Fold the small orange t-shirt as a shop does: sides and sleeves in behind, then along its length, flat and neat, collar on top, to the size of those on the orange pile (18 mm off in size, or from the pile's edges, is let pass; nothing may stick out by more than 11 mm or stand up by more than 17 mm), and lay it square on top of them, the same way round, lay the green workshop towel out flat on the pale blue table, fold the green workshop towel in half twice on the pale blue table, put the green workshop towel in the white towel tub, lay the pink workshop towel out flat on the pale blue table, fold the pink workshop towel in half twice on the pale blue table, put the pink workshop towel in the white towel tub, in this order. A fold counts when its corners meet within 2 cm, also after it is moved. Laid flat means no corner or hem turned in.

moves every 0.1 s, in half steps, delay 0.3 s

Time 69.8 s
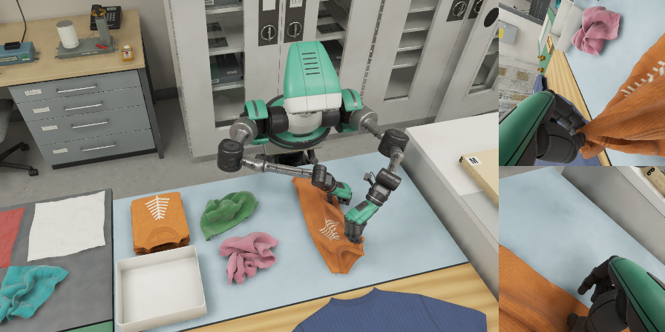C546 R586816509500600500597500524017t515524625i515569626m506543574r490540566l478539560e482763520 L588787448510590458597500523000t510451620i518442625m502442626r488449621l472447609e639769543

R500506500
R500506500
R500506500
hold
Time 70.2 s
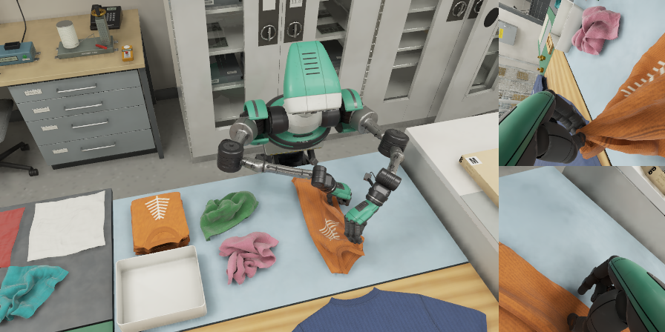C546 R586817509500600500597500524017t515524625i515569626m506543574r490540566l478539560e482763520 L588787448510590458597500523000t510451620i518442625m502442626r488449621l472447609e639769543

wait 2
Rt500502500i500499500
Rt500504499i500496499l500500499
Rt500501500i500499500l501500500
Rt500503500i500498500
Rt501515496i502486496m500500498r500500498l500500499
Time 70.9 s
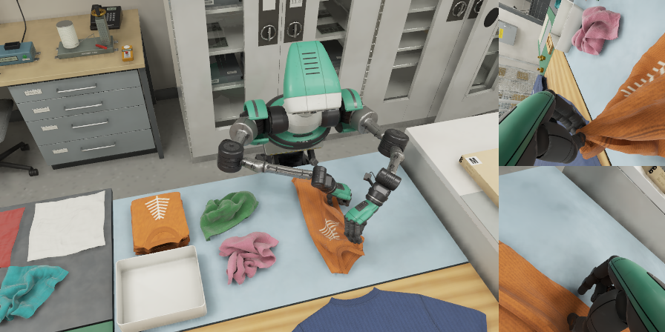C546 R586818509500600500597500524016t515525624i515568625m506543574r490540566l478539560e483763520 L588787448510590458597500523000t510451620i518442625m502442626r488449621l472447609e639769543

Rt500499500i499500500m500500499r500500499l500500499
Rt501500500i499500500m500500501
R499502503t501505499i501495499m500500499r500500499l500500499
R499504503t502515496i503484495m500500497r500500497l500500497
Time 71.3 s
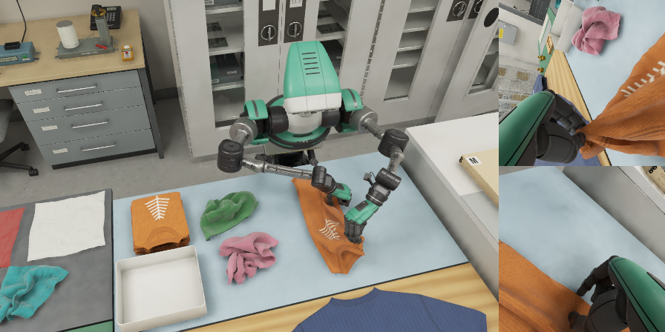C546 R586818509500600500597500524003t515533623i516559623m506543573r490540565l479539559e482763520 L588787448510590458597500523000t510451620i518442625m502442626r488449621l472447609e639769543

Rt502516495i503484494
R500504500t501507498i501493498m500500497r500500497l501501498
Rt500501500i500499500m500500497r500500497l501501498
Rt499499501i499501501m500500497l501501498
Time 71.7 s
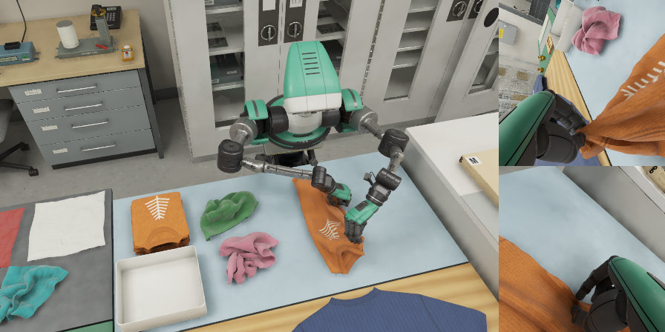C546 R586818509500600500597500524000t516539621i517554622m506543571r490540563l479539557e482763520 L588787448510590458597500523000t510451620i518442625m502442626r488449621l472447609e639769543

R500504500t499497501i499502501m500500497r500500497l500500498
Rt499497501i499502501l500500498
R500506500t499496502i499503501m500500499r499501500l500500499
Rt499494503i499505502m500500508r500500506l500499506
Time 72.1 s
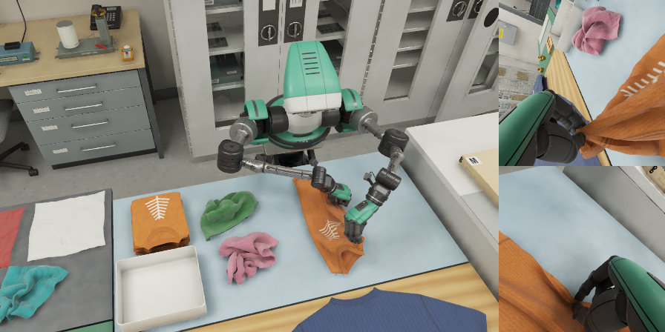C546 R586818509500600500597500524000t516539622i517555623m506544567r491540560l479540554e482764520 L588787448510590458597500523000t510451620i518442625m502442626r488449621l472447609e639769543

Rt500498501i500501500r500500507
R497506499t500506499i501492498m500500503r500500503l500500503
R497506499t502517493i504480492m500500497r500501498l500501498
R500504500t503528486i506471484r500500497
Rt503530484i504470482m500500497r500500497l501501498
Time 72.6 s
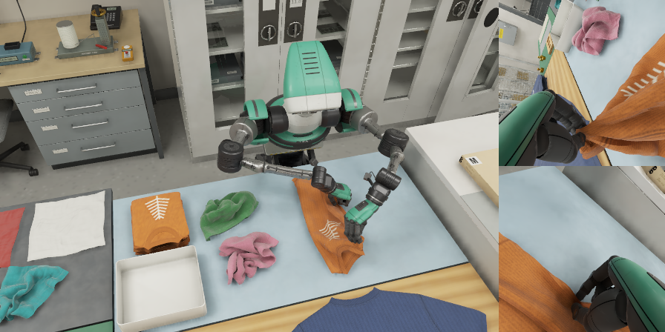C546 R587818510500600500597500524000t516538622i516558624m506543573r490540565l479539558e482764520 L588787448510590458597500523000t510451620i518442625m502442626r488449621l472447609e639769543

Rm500500497r500500497l501501498
Rt505530484i505469481m500500497l500501498
Rm500500497r500500497l500500498
Rt505530484m500500497l500500498
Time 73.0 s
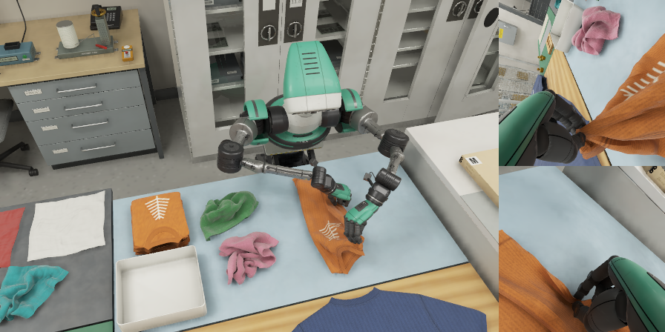C546 R586818509500600500597500524000t515541622i517554624m506543569r490540561l479541555e482764520 L588787448510590458597500523000t510451620i518442625m502442626r488449621l472447609e639769543

Ri506468481m500500497r499501498l500501498
Rm500501498l500501498
Rm500501498r500501499
Rt505531484m500501499r500501499
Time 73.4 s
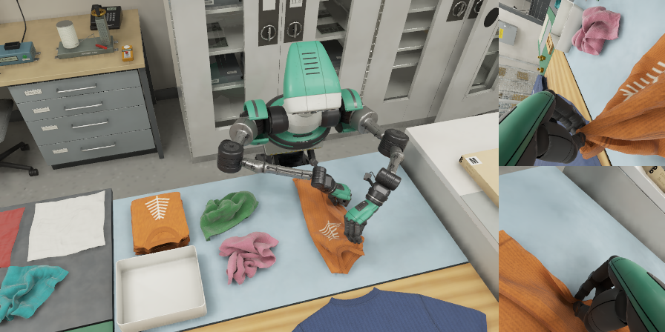C546 R586818509500600500597500524000t515542622i517555624m507543565r490540558l479541553e482764520 L588787448510590458597500523000t510451620i518442625m502442626r488449621l472447609e639769543

Rt505531483
Ri506467480r500501499
Rr500501499
hold
hold
Rt505532483
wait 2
R503502501 L502500499
R507498502 L506502500
R513494501 L509502501
R516488503 L511504502
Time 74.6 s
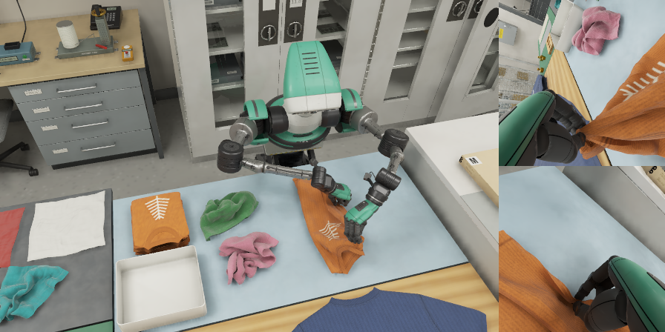C546 R586818509500600500597500524000t515542622i517555625m507545563r490543556l478542551e482764520 L588787448510590458597500523000t510451620i518442625m502442626r488449621l472447609e639769543

R519484506 L510502505
R521482505 L512504504501498502500
R523482504 L512504504
R523482504 L514504503e514496508
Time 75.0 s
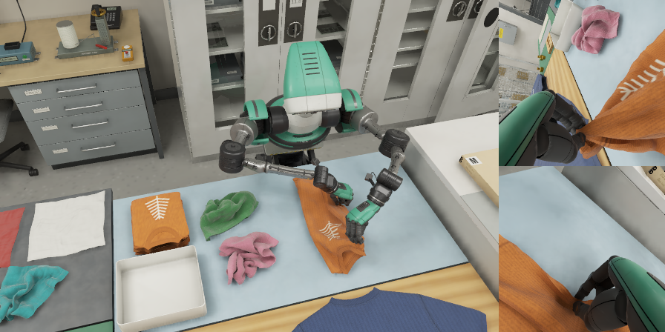C546 R589817510500600500597500524000t515542622i517555625m507545563r490543556l478542551e485763520 L590787448510590458597500524000t510451620i518442625m502442626r488449621l472447609e640769544

R521482505 L514504503502500499500e508496505
R521482505 L512502504
R519484506 L512504504
R518486502497500499500 L512502504
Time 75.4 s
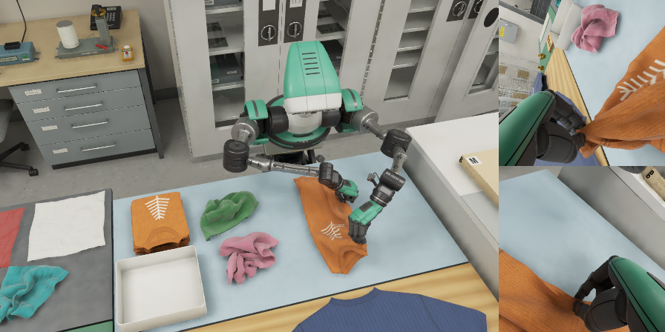C546 R593813511500600500597500524000t515542622i517555625m507545563r490543556l478542551e489761519 L593788449510590458597501524000t510451620i518442625m502442626r488449621l472447609e643769545

R513488501 L510502503
R510490503i507466479 L505502502
hold
hold
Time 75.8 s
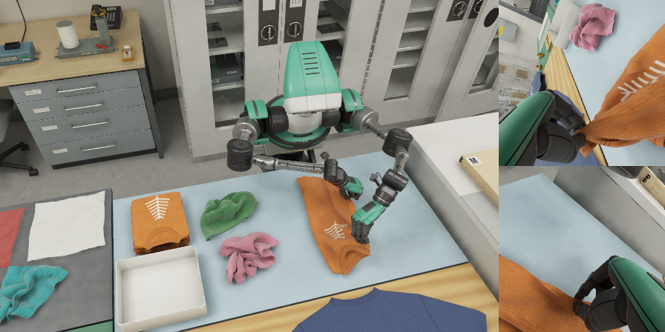C546 R597810511500600499597500524000t515542622i517555625m507545563r490543556l478542551e492760519 L595789450510591459597500524000t510451620i518442625m502442626r488449621l472447609e644770546

Ri507466480
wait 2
R500496500i507466479 L498498501
R497490499t506533482 L496496501
R496480500e497490503 L494494500
R493472498e498484505 L491492499
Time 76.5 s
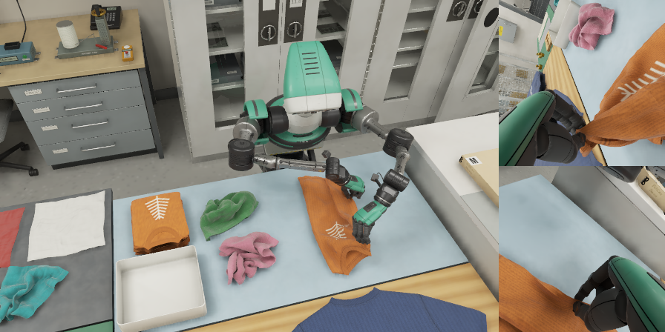C546 R598810512500600499597500524000t514542623i517555625m507545563r490543556l478542551e493760519 L595789450510591459597500524000t510451620i518442625m502442626r488449621l472447609e644770546

R493466498e498484505 L487492500
R490462497502498499500e497490503 L487492500
R489462498i507465479e497490503 L487492500
R488460496 L489490498498500501500
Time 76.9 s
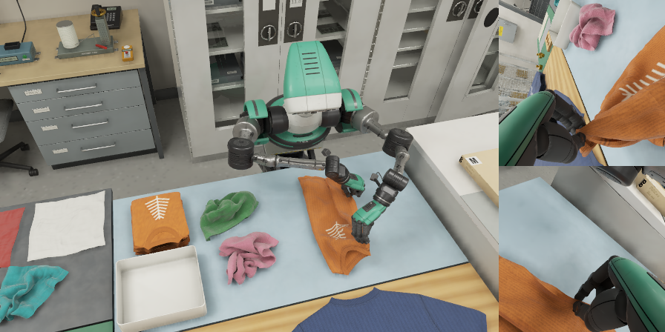C546 R597806511500600499597500524000t514542623i517555625m507545563r490543556l478542551e492757520 L594788449510591459597500524000t510451620i518442625m502442626r488449621l472447609e643769545

R488460496 L487490499
R488462496501500502500 L487492500
R486464497 L487492500499500498500
R486464497 L489492500
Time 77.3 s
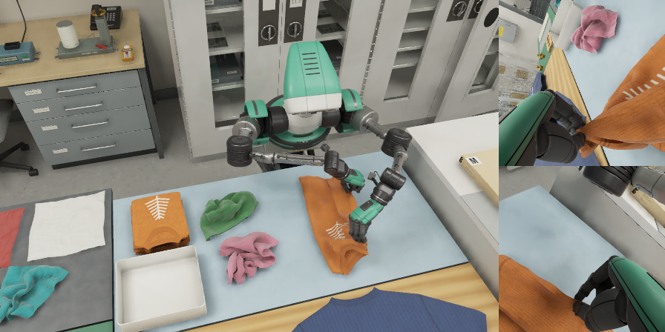C546 R595798510501600500597499524000t514541623i517554625m507545563r490543556l478542551e490755521 L592787449510590459597500524000t510451620i518442625m502442626r488449621l472447609e642769545

R483464495 L489492500
R483464495 L489490500498500501500
R481464494e490486508 L489490500
R481464494e488486509 L489490500497500499500
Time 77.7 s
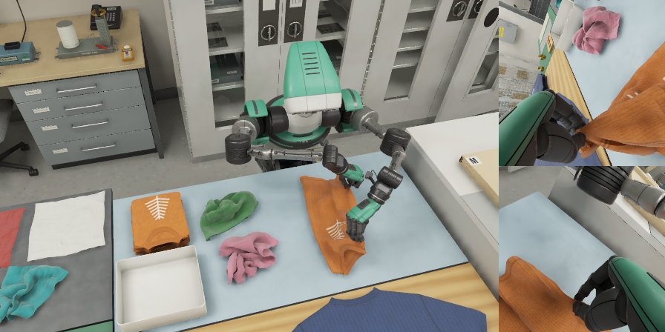C546 R592791509500600500597500525000t514541623i517554625m507545563r490543556l478542551e489754522 L589785449511590458597500524000t510451620i518442625m502442626r488449621l472447609e640768544

R479466495e490486508 L489492500497500499500
R479464495 L489490500
R476468494 L491494499
R476468492 L491494499498500501500
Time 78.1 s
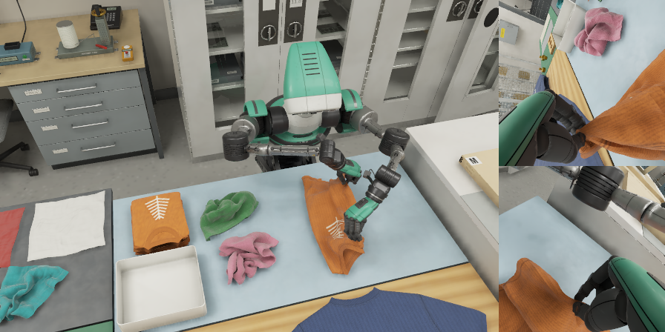C546 R589784508500600500597500524000t514541623i517554625m507545563r490543556l478542551e487751523 L587784449511590457597500524000t510451620i518442625m502442626r488449621l472447609e639767544

R476470494 L491492499
R479472495 L494492500
R481476494 L494494500499500498500
R485482495 L496496500
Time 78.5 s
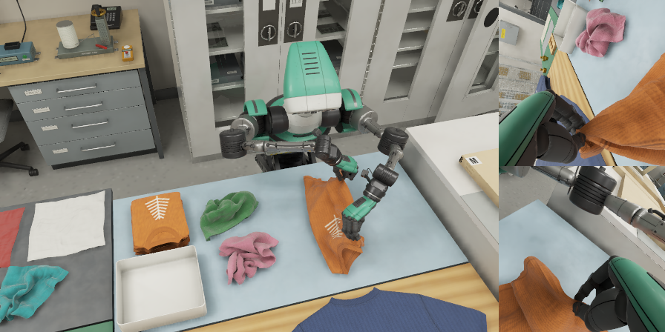C546 R584777507500600501597500524000t514541623i517554625m507545563r490543556l478542551e485750524 L585783448511589456597500524000t510451620i518442625m502442626r488449621l472447609e638766543

R490490497
hold
L499498503498500501500
R501498502
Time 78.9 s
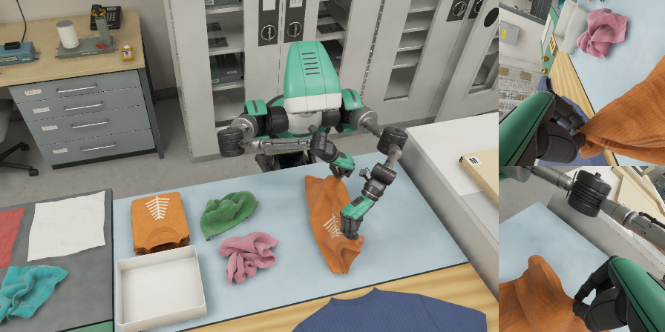C546 R580773506500600500597500524000t514541623i517554625m507545563r490543556l478542551e483749525 L584782448511589456597500524000t510451620i518442625m502442626r488449621l472447609e637766543

hold
hold
hold
hold
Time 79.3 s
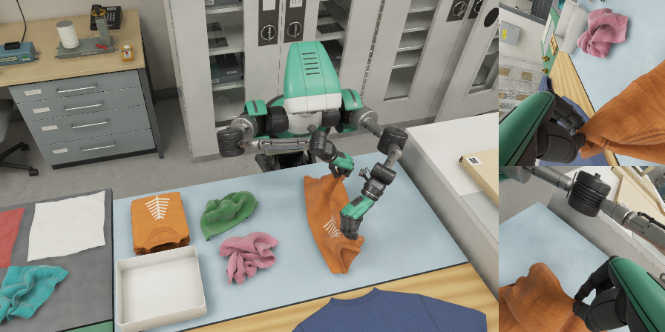C546 R580773505500600500597500524000t514541623i517554625m507545563r490543556l478542551e483749525 L584781448511589455597500524000t510451620i518442625m502442626r488449621l472447609e637766543

hold
hold
L500498500
hold
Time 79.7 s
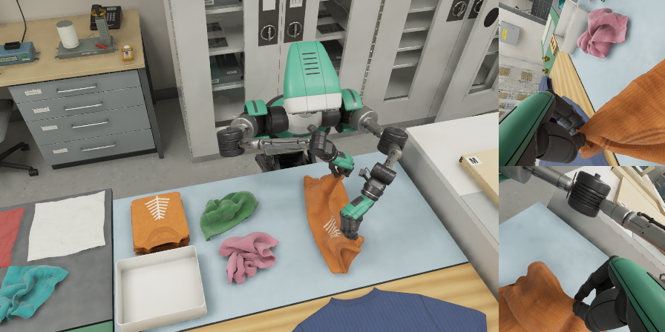C546 R580773505500600501597500524000t514541623i517554625m507545563r490543556l478542551e483749525 L584781448511589455597500524000t510451620i518442625m502442626r488449621l472447609e637766543

hold
hold
hold
R498494501 L498498501
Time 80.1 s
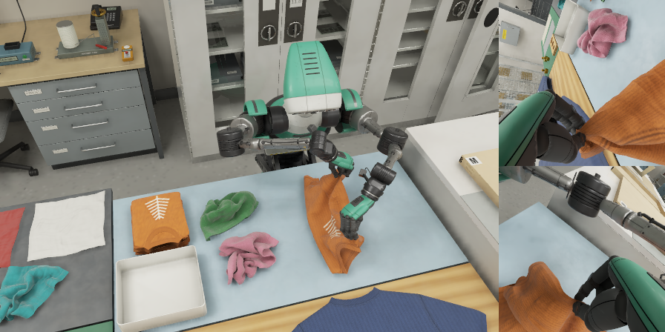C546 R580773505500600501597500524000t514541623i517554625m507545563r490543556l478542551e483749525 L584781448511589455597500524000t510451620i518442625m502442626r488449621l472447609e637766543

R494488500 L496496501
R489480500 L494494502
R485476501 L494492502
R483470500e493486509 L492490501497500499500
R483468500 L492490501
R480466499 L490490502
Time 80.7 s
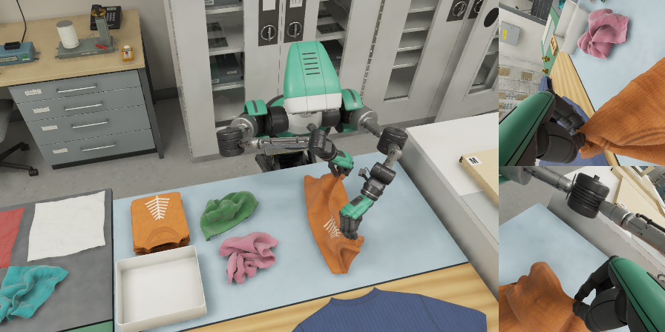C546 R579770505500600501597500524000t514541623i517554625m507545563r490543556l478542551e483749525 L583781448511589455597500524000t510451620i518442625m502442626r488449621l472447609e637765543

R480468499 L492492501498500501500
R480466499499500498500 L492490501497500499500
R483466500 L490490502497500499500
R483468500 L490490502
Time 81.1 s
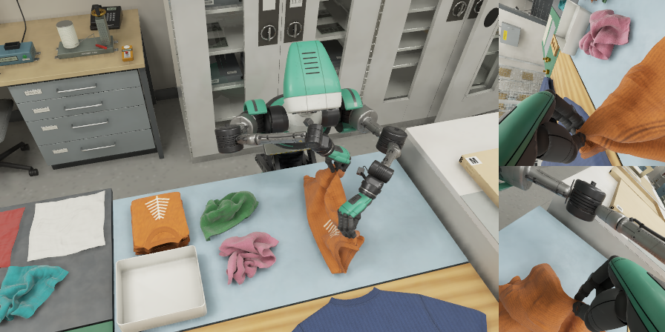C546 R575764505500600500597500524000t514541623i517554625m507545563r490543556l478542551e481746527 L582779448512588454597500524000t510451620i518442625m502442626r488449621l472447609e636764543

R485472499 L490492502
R487478500 L494492500498500501500
R492484501
hold
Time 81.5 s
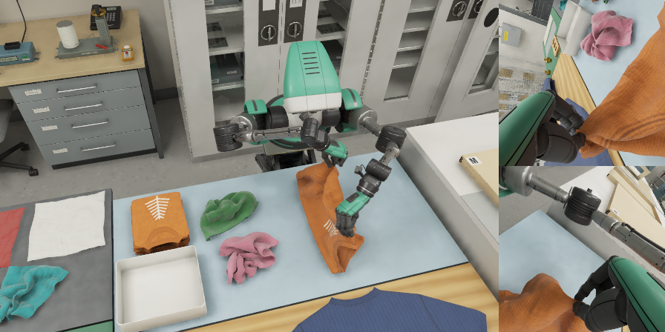C546 R572758505501600500597499524000t514541623i517554625m507545563r490543556l478542551e481745528 L580777448512587453597500524000t510451620i518442625m502442626r488449621l472447609e635764543

hold
hold
hold
hold
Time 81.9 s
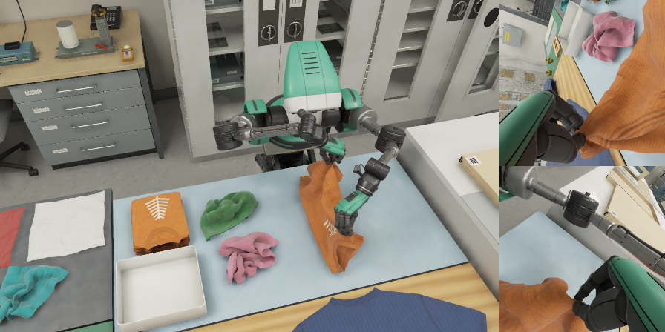C546 R570755505501600500597499524000t514541623i517554625m507545563r490543556l478542551e481745528 L579777448512587452597500524000t510451620i518442625m502442626r488449621l472447609e635763543

L499498503
hold
hold
hold
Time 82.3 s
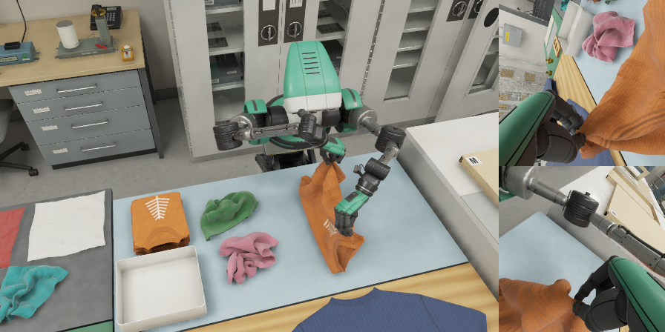C546 R570755505500600500597500524000t514541623i517554625m507545563r490543556l478542551e481745528 L579777448512587452597500524000t510451620i518442625m502442626r488449621l472447609e635764543

hold
hold
hold
hold
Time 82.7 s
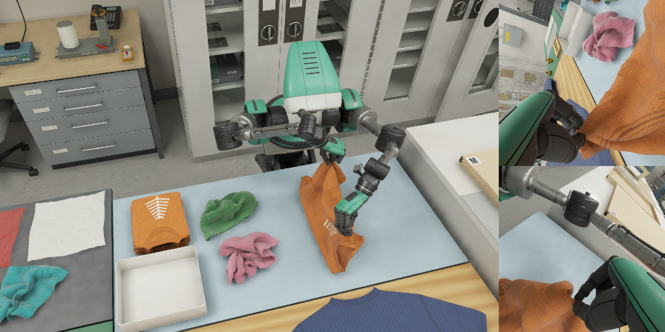C546 R570755505500600500597500524000t514541623i517554625m507545563r490543556l478542551e481745528 L579777448512587452597500524000t510451620i518442625m502442626r488449621l472447609e635763543

hold
hold
hold
R506500504 L503500501
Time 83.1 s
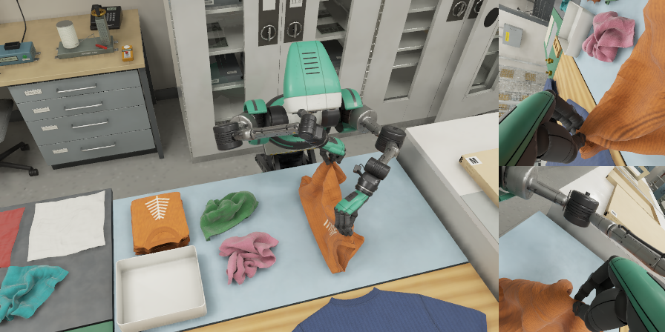C546 R570756505500600500597500524000t514541623i517554625m507545563r490543556l478542551e481745528 L579777448512587452597500524000t510451620i518442625m502442626r488449621l472447609e635763543

R513502506e505494502 L507502502
R522504509e511490502 L512502504
R528506511 L515504507502500499500
R535508515 L518504508
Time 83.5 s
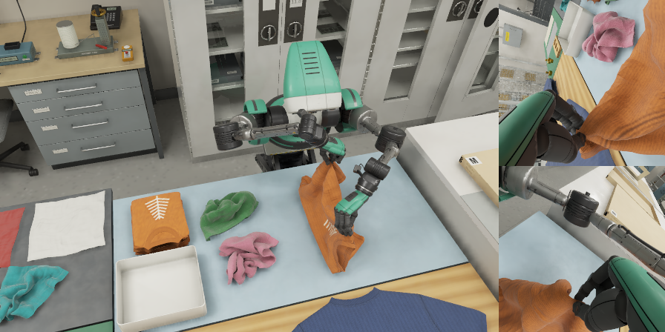C546 R571756505500600500597499524000t514541623i517554625m507545563r490543556l478542551e481744528 L579777448512587452597500524000t510451620i518442625m502442626r488449621l472447609e635764543

R538512516 L520506508
R538514516 L522506507
R538516516 L522508507502502499500e518500508
R537514514 L522508507
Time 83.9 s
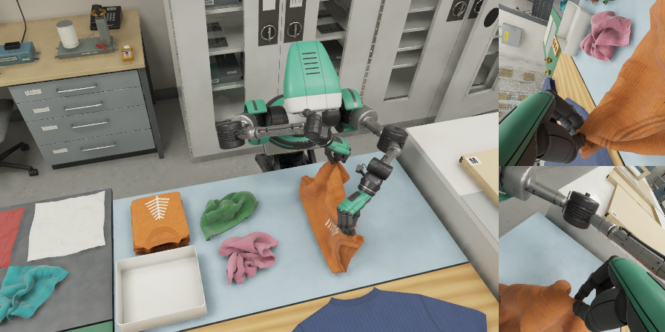C546 R577757507500600500597500524000t514541623i517554625m507545563r490543556l478542551e485743528 L583778450512587453597500524000t510451620i518442625m502442626r488449621l472447609e638765544

R537516514 L520508508503500501500
R535516513e521494499 L520508508
R535518515 L522508507503500501500
R535516513 L522508507502500499500
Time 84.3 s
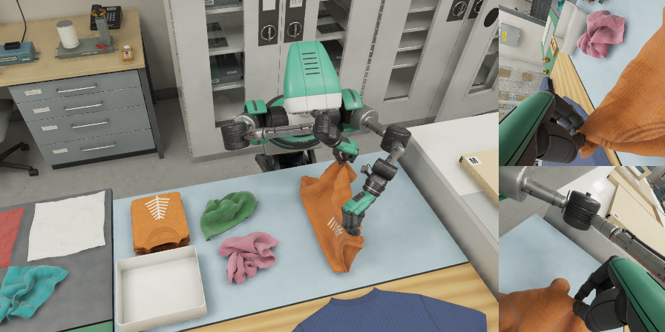C546 R584760510500600500597500524000t514541623i517554625m507545563r490543556l478542551e489743527 L587780451512588454597499523000t510451620i518442625m502442626r488449621l472447609e642765545

R533518514 L522510509502500499500
R532520512 L522512507503500501500
R532522512 L522512507503500501500
R534524511 L522512507504500500500
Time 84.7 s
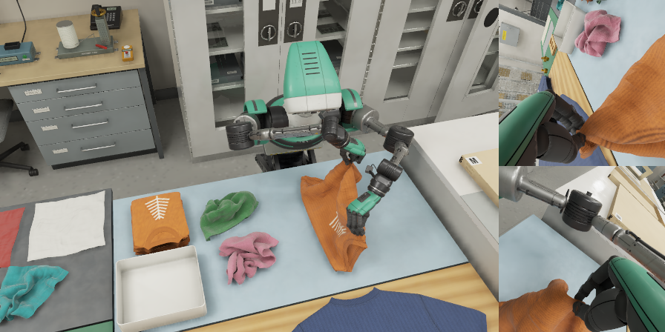C546 R592764512500600500597500524000t514541623i517554625m507545563r490543556l478542551e494743526 L591781452512589455597499524000t510451620i518442625m502442626r488449621l472447609e645767547

R532524512 L522512509
R532526512e522496501 L524512508503500501500
R532526512e522496501 L522514507503500501500
R530526512e521500499 L522514507504500500500
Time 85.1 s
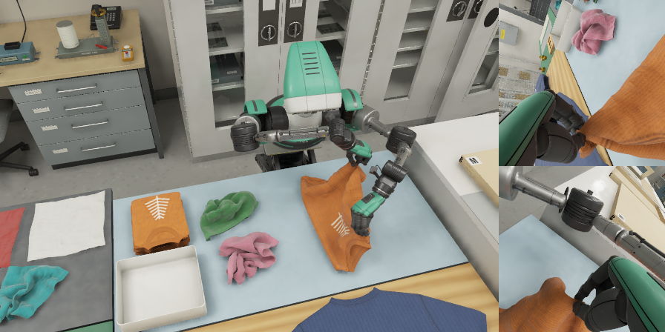C546 R598769515500600500597500524000t514541623i517554625m507545563r490543556l478542551e498744525 L595784454511590457597499524000t510451620i518442625m502442626r488449621l472447609e648769548

R528528511e521508494 L522514507
R526528507500502500500 L522516507
R524526506 L521514505503500501500
R519520506 L517510505
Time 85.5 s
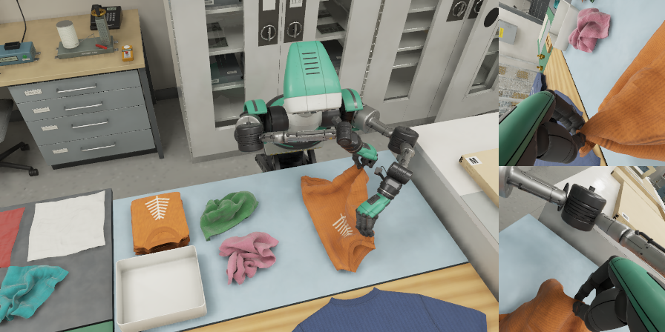C546 R604774517500600500597500524000t514541623i517554625m507545563r490543556l478542551e502744525 L600787455511591459597499524000t510451620i518442625m502442626r488449621l472447609e651770550

R513514506 L510506505
R505506502
R503502501 L503500501
hold
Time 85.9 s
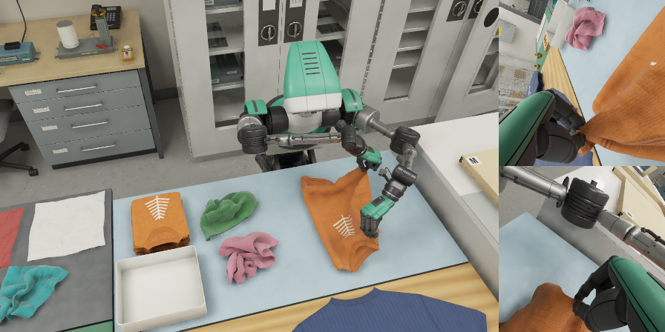C546 R609779518500600500597500524000t514541623i517554625m507545563r490543556l478542551e505746524 L604790456510591460597500524000t510451620i518442625m502442626r488449621l472447609e653772551

hold
hold
hold
R498498501
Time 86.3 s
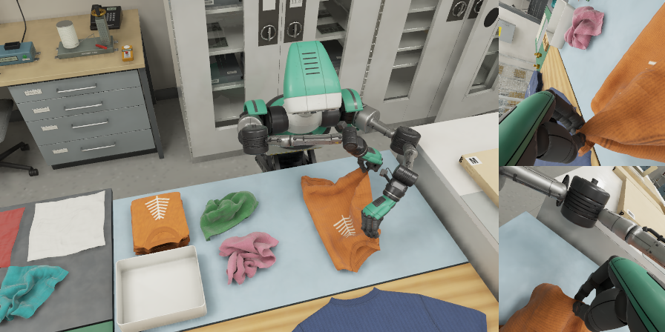C546 R609780518500600500597500524000t514541623i517554625m507545563r490543556l478542551e505746524 L604790456510591460597500524000t510451620i518442625m502442626r488449621l472447609e653772551

hold
R499496503
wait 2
R500500500
hold
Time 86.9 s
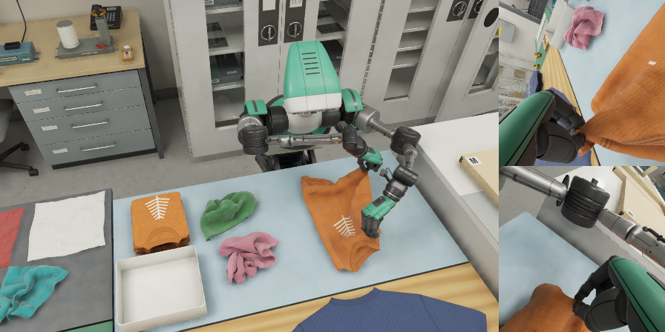C546 R609780518500600500597500524000t514541623i517554625m507545563r490543556l478542551e505746524 L604790456510591460597500524000t510451620i518442625m502442626r488449621l472447609e653772551

hold
hold
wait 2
R499504498 L498500501
R497510497 L496500501
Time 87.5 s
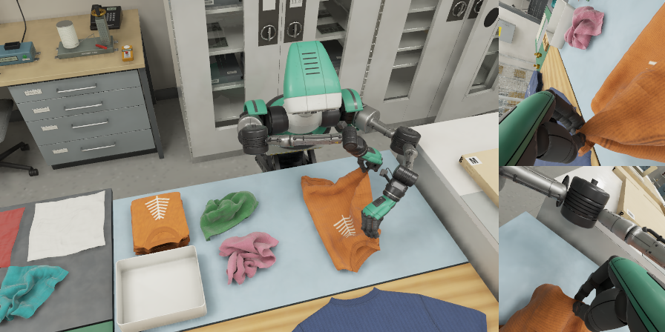C546 R609780518500600500597500524000t514541623i517554625m507545563r490543556l478542551e505746524 L604790456510591460597500524000t510451620i518442625m502442626r488449621l472447609e653772551

R496518495 L494500500
R495522493500498500500 L494500500
R493526492 L494502500
R490528491 L494504500
R488528490 L493504498503500501500
